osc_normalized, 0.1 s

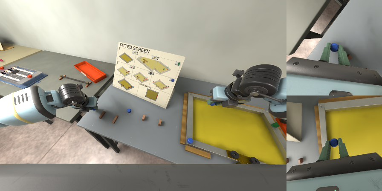R 447 -339 151, 36 -7 -93, -18 -98 0, 23. L 497 305 33, 33 4 -94, 12 -99 0, 22. Base. Head 0 48. Camera 162 0 519, 67 0 -74, 0 -100 0

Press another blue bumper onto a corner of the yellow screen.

[0.128, 0.006, -0.046, 0.001, 0.000, 0.007, 0.99, -0.016, 0.006, 0.109, 0.000, 0.000, 0.000, 1.00, 0.000, 0.000, 0.000, 0.000, 0.000]
